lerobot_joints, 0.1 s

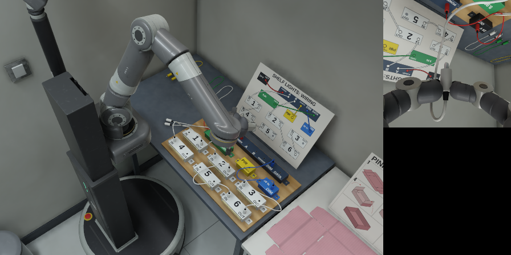R joints 26 21 -54 110 -85 -109 -12, 383 -346 1134, 63 40 -67, -57 82 -5, 6, tips 0 -17 158, 30 95 176, 0 13 160, -30 108 170. Torso joints 753. Base. Camera -321 -952 2187, 40 50 -76, 78 -63 0
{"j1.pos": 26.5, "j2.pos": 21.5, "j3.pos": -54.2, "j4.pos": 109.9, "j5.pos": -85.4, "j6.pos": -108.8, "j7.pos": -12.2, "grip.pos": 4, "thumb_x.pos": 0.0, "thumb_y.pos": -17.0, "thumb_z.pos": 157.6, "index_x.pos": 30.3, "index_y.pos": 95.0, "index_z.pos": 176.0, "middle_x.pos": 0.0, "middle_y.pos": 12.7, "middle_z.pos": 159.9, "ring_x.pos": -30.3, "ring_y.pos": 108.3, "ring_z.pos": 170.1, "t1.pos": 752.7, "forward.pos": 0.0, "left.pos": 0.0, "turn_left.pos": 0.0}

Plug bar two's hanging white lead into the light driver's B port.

{"j1.pos": 26.7, "j2.pos": 27.4, "j3.pos": -51.1, "j4.pos": 103.6, "j5.pos": -85.1, "j6.pos": -109.5, "j7.pos": -15.5, "grip.pos": 0, "thumb_x.pos": 0.0, "thumb_y.pos": -2.1, "thumb_z.pos": 149.4, "index_x.pos": 30.3, "index_y.pos": 95.0, "index_z.pos": 176.0, "middle_x.pos": 0.0, "middle_y.pos": -11.2, "middle_z.pos": 144.5, "ring_x.pos": -30.3, "ring_y.pos": 108.5, "ring_z.pos": 170.3, "t1.pos": 752.8, "forward.pos": 0.1, "left.pos": 0.0, "turn_left.pos": 0.0}
